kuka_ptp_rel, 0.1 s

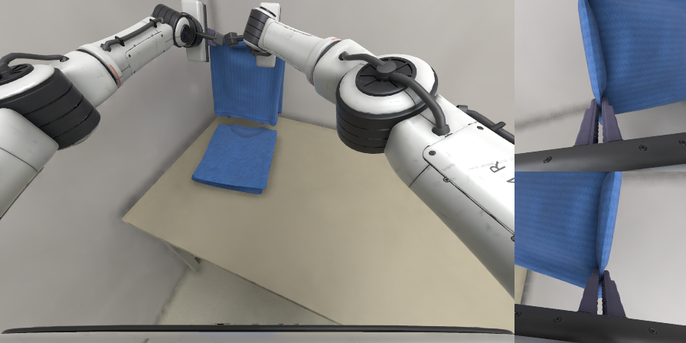R joints 96 -16 -112 14 -126 44 -21, 851 -53 1170, 92 -18 -34, 33 -7 94, 7. L joints 91 8 -83 28 67 -25 -71, 887 138 1170, 92 -18 -34, -33 7 -94, 7. Torso joints 405. Base. Head 0 50. Camera 147 0 1370, 64 0 -77, 0 -100 0

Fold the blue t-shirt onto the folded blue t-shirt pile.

R: PTP_REL {A1 -0.27, A2 -0.58, A3 0.23, A4 -1.22, A5 0.23, A6 -0.31, A7 -0.76}
R: GRIP(4.4)
L: PTP_REL {A1 -0.01, A2 0.10, A3 0.00, A4 0.10, A5 0.02, A6 0.01, A7 0.01}
L: GRIP(5.2)
